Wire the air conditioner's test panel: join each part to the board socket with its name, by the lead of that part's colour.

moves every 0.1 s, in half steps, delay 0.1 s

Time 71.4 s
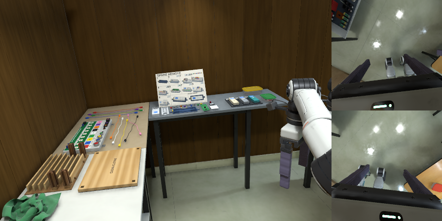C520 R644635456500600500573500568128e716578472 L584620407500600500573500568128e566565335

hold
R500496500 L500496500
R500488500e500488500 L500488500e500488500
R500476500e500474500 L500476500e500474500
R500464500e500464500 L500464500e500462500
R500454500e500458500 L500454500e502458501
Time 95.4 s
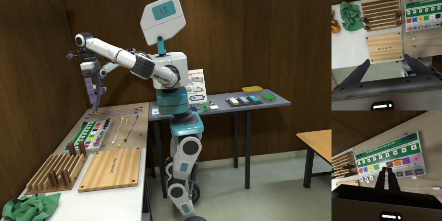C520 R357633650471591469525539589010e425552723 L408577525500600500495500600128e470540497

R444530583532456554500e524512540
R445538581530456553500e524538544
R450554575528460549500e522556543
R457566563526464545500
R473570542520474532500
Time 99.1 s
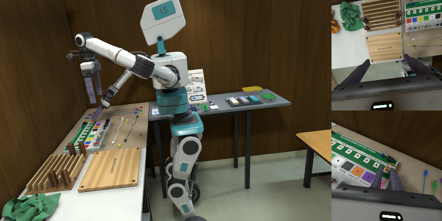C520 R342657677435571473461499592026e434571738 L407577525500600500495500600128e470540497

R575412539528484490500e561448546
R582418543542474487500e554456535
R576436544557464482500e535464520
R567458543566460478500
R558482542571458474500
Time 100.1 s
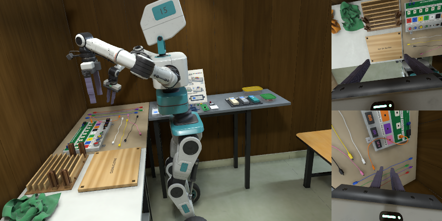C520 R376636698471591528412463529026e436550737 L408577525500600500495500600128e470540497

R540568526557478451500e425552409
R536580526551480457500
R525580523537484469500
R513568520522490484500
R505546515510496492500
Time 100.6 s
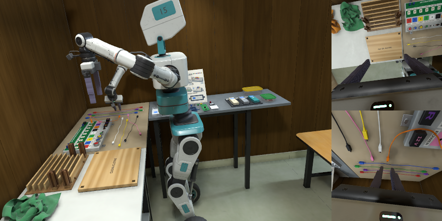C520 R386657706497573569400498498026e417565712 L407577525500600500495500600128e470540497

R500524507504498498500
R501508503
hold
hold
hold
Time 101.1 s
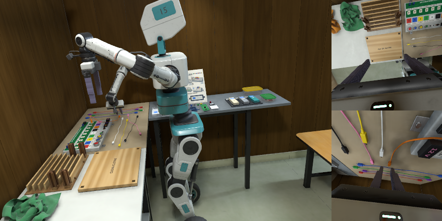C520 R387661707497570571400500496026e417567711 L408577525500600500495500600128e470540497

R494504498497500501500
R488510500e501514506
R488520507e503528507
R494528513e503528507
R496532509500498500500
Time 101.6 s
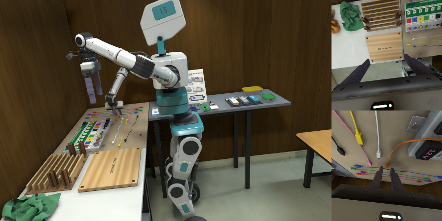C520 R385665708497571570400500496026e417570712 L408577525500600500495500600128e470540497

R498530503500498500480
R500520500
hold
hold
hold
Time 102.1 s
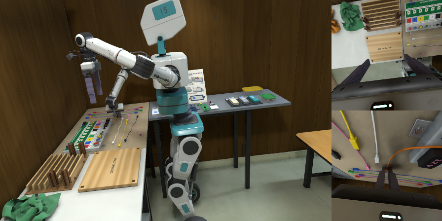C520 R385669709497571571400500496011e417574711 L408577525500600500495500600128e470540497

hold
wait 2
R497488498496502502500
R493464493490506505500
R488426482480516509500
R485400469468526513500
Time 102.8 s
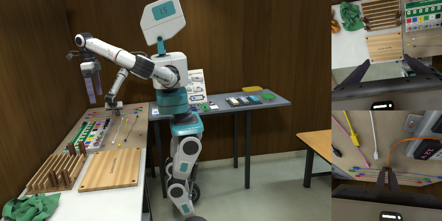C520 R383664707497574567400497499010e418572714 L407577525500600500495500600128e470540497

R484392459458536518500e534436558
R483398453451542521500e538444555
R479412444446544525500
R474428433444544528500
R466450423443544532500
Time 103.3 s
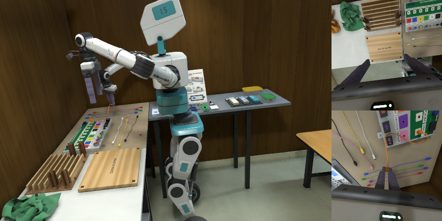C520 R378637694497596529409486538010e427557729 L408577525500600500495500600128e470540497

R457470415446542536500
R449494410448540540500e522518529
R444510407450540541500e512524518
R443528404453538543500e503534509
R444544407456536543500
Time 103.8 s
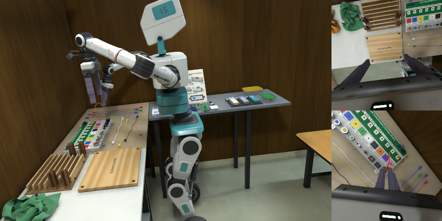C520 R364634668461591486441487580010e434562738 L408577525500600500495500600128e470540497

R452566416460530536500
R462582433464526529500
R477584454474518521500
R489574476486510515500
R497552491493504507500
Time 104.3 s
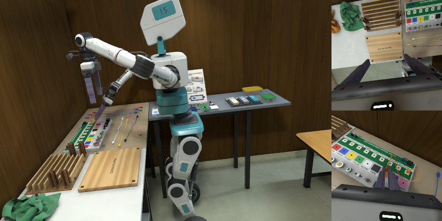C520 R355651653438574474461500592010e431577734 L407577525500600500495500600128e470540497

R499530497
R499512502
R502504501502500501500
R502502501
hold
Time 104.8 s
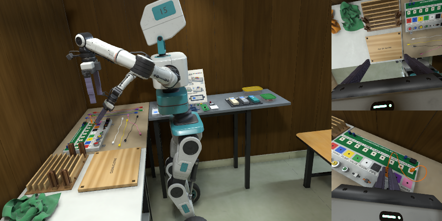C520 R355657652436572473462500592010e431584733 L408577525500600500495500600128e470540497

hold
hold
R500508500
R501516498
R501518498
R500514500501500498500
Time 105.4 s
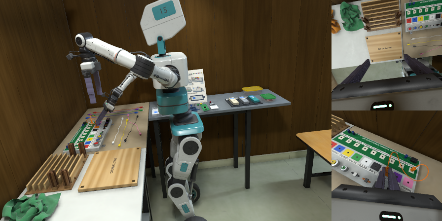C520 R355659652436572473462500592010e431585733 L408577525500600500495500600128e470540497

R500516500
R502520501e496502495
R505528503502500497500
R507536504503500492500
R508542505
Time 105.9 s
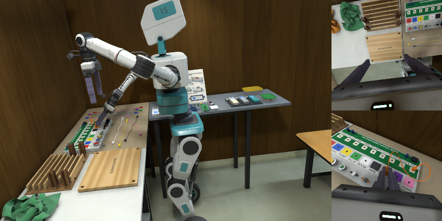C520 R355661652435571474462499592010e431586732 L408577525500600500495500600128e470540497

R509550508504502491500
R510546507505502489500
hold
hold
R505524503502500494500
R500506500500500500516
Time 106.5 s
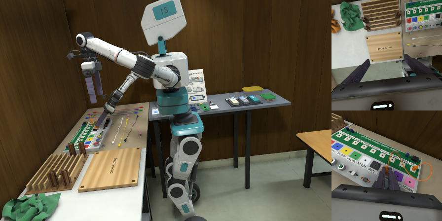C520 R355662652435571474462499593010e431587732 L408577525500600500495500600128e470541497

R498502499
hold
hold
R503498502
R515482507
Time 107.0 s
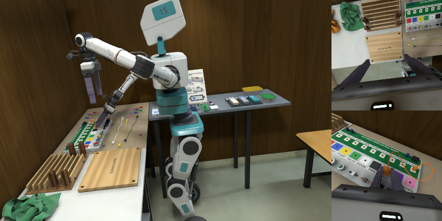C520 R354662652434571474462499592026e431587732 L408577525500600500495500600128e470540497

R528462511498502496500
R551434514495508492500e521458535
R573414516491512487500e529450540
R589410510485520479500e530450538
R597416501480530468500
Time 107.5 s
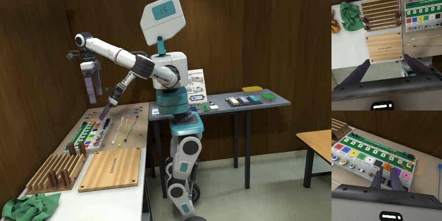C520 R365649655437573474467505594026e436580739 L408577525500600500495500600128e470540497

R598436485475540458500
R595456471468550451500
R591478459465554444500
R587496449464556441500e476498478
R585510443462556440500e481506481
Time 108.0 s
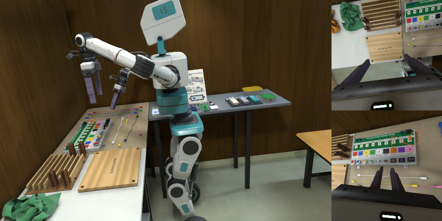C520 R391633650459587474513534593026e437573741 L408577525500600500495500600128e470540497

R585516443464552438500
R587526442466546438500
R588532440467544441500
R589542439469540442500
R589548439470536443500
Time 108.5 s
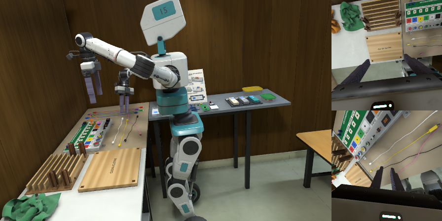C520 R417640633497589454576532556026e435582738 L408577525500600500495500600128e470540497

R584560440471534446500
R573570442475530450500
R553572455481524464500e517554492
R532564468488516478500e513542491
R516542482493508488500
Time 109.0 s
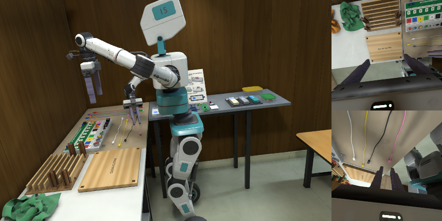C520 R435655619517574434596504529026e439596737 L408577525500600500495500600128e470540497

R505522492
R499510497
hold
hold
hold
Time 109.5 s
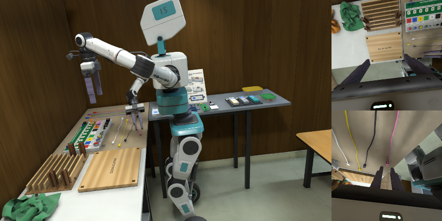C520 R437662617518571432597500526026e440600735 L408577525500600500495500600128e470540497

R500514493
R501530487
R502538489
R501534498500502500480
R500520500
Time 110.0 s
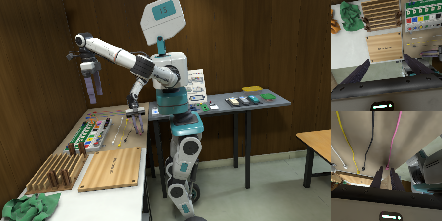C520 R437668615518571432597500526026e439603733 L408577525500600500495500600128e470540497

hold
R498506499
hold
hold
R494488501502498504495
R488468504506494509500
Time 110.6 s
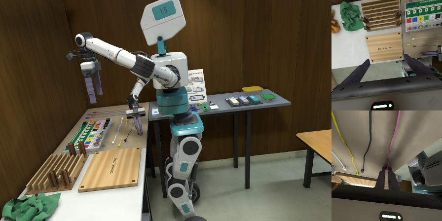C520 R437669615518570431597500525010e440604733 L408577525500600500495500600128e470540497

R467438514510486518500
R447420527515478529500
R428418537517472537500e465424499
R416426541517468540500
R407436545518468542500
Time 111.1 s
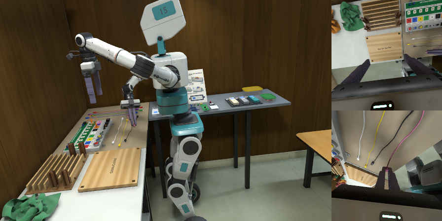C520 R426653620512580441590517541010e434592733 L408577525500600500495500600128e470540497

R404442545520468544500
R400448545522468543500
R398456544524468544500
R395466542526470545500
R392474542528470544500e483460482
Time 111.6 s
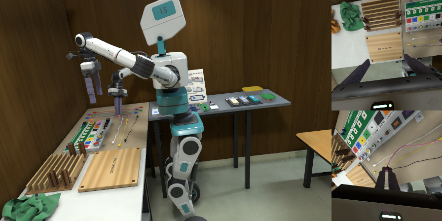C520 R400637632492591459561537570010e429578732 L408577525500600500495500600128e470540497

R391484539531470544500
R390492538533472545500
R388502537533474545500
R387508534533474545500
R390522531535474546500e486502477
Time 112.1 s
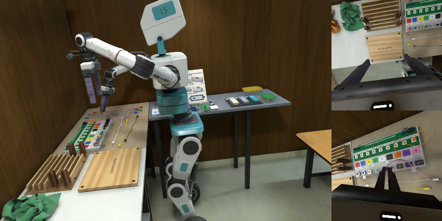C520 R370634643463591479523531592010e425571726 L408577525500600500495500600128e470540497

R395536530534474543500e488510478
R409558527529476540500e492530483
R427578522525478535500e495546485
R454582513517484525500e497548486
R478570505509490515500
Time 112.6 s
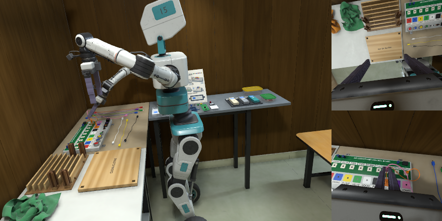C520 R343646651434575492494505600010e422576721 L408577525500600500495500600128e470540497

R494550501
R500526500
R500512500500500500500
hold
hold
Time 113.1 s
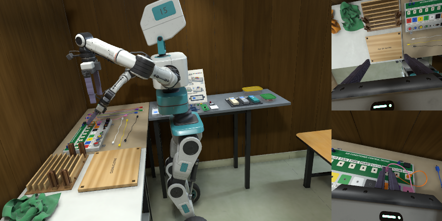C520 R340657652430571492489500599010e422583719 L408577525500600500495500600128e470540497

hold
R501508498
R502514497
R502516497
R501516498
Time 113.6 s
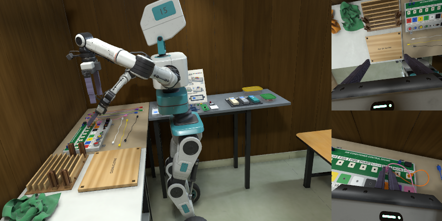C520 R340659651430571492489500599010e422585718 L408577525500600500495500600128e470540497

R500516500
R501520503501500498500
R502526504502500494500
R505532503
R507536504500500493500
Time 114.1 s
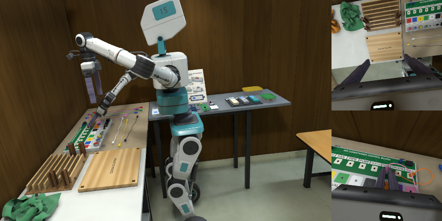C520 R340661651430571492489500599010e422586718 L408577525500600500495500600128e470540497

R510542507501500491500
R510544507
hold
hold
R505518503500500493500e496494495
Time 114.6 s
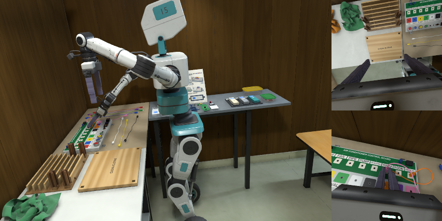C520 R340662651429570492489500599010e422587718 L408577525500600500495500600128e470540497

R503496499500500496500
R501484498499500497500
R501476498
R501472498
R501470498
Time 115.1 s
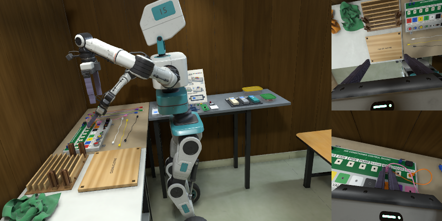C520 R340660651430571492489500599010e422585718 L407577525500600500495500600128e470540497

hold
R498496499
hold
R500498500
hold
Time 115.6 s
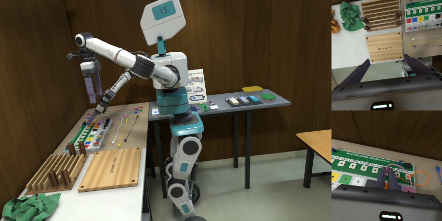C520 R340656651430571492489500599010e422583719 L408577525500600500495500600128e470540497

hold
R488502497
R476504496
R483512496
R496518500
R500514500
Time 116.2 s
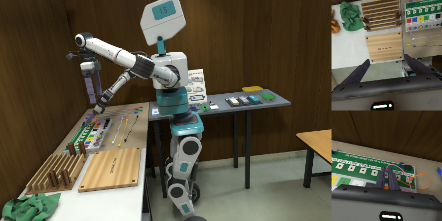C520 R337658651430571492489500599010e421584717 L408577525500600500495500600128e470540497

R500506500
R511502502
R521500504e504494512
R529500507e506492516
R531500508
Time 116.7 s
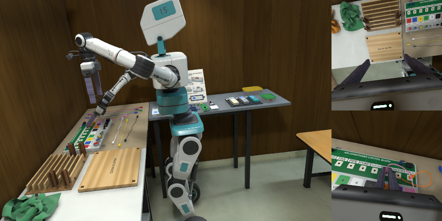C520 R339659651430571492488500599010e421585718 L408577525500600500495500600128e470540497

R525502506
R516502505
R502502501
R489500498
R483498496
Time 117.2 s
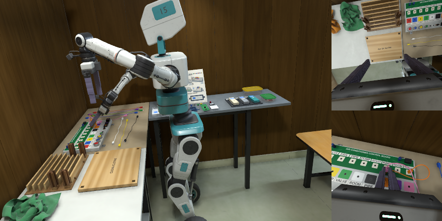C520 R344659652430571492489500599010e423585720 L408577525500600500495500600128e470540497

R481496497
R485496497
R492498497
R497500498
R498502499
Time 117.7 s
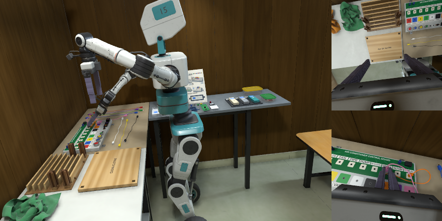C520 R340659652430571492489500599010e422584718 L408577525500600500495500600128e470540497

R500506500
R502510501
R502514501501500498500
R502518501
R503524502
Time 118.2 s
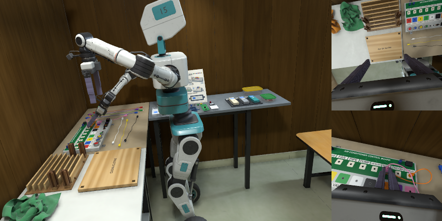C520 R340661651430571492489500599010e422586718 L408577525500600500495500600128e470540497

R505530503500500496500
R507538504501500491500
R508540505
R510542507503500492500
hold
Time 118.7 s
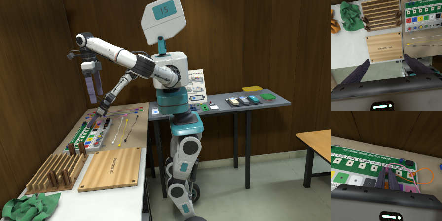C520 R340662651429570492489500599010e422587717 L408576525500600500495500600128e470540497

hold
hold
R505522503500500496500e496498495
R502506501500500500516
R501502498
hold
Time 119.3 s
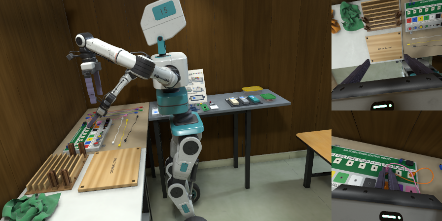C520 R340662651429570492489500599010e422586718 L408577525500600500495500600128e470541497

hold
hold
hold
R502496501
R512482503
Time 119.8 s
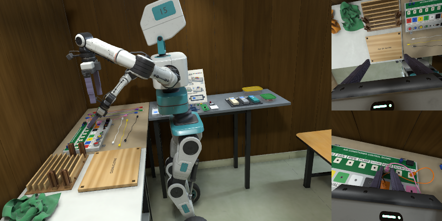C520 R340662651429570492489500599026e422586717 L408577525500600500495500600128e470540497

R527464506502500497500
R548438510504496491500
R565418518507492485500e515436543
R574412529513486475500e518418542
R576416537518482464500
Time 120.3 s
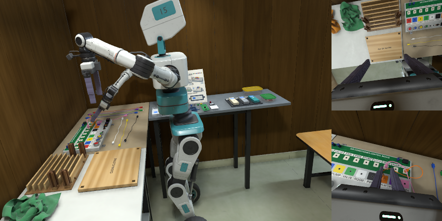C520 R350649654434574492486498599026e424577725 L408577525500600500495500600128e470540497

R570432547523476453500
R560448555529470445500
R549464560532466440500
R543478563532466435500
R542492568532470435500
